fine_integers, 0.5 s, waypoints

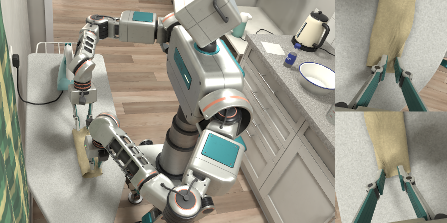R 506 17 915, -3 21 -98, 99 12 0, 30. L 478 222 915, 2 -21 -98, -99 -13 0, 18. Camera 627 1007 1952, -32 -67 -67, -95 26 19
50610,1724,91454,-19746,-22282,-2057,3013,47830,22221,91488,22444,-19773,2365,1752

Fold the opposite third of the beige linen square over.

49440,1322,92601,-19744,-22278,-2048,3984,46578,22235,92600,22447,-19766,2357,3976
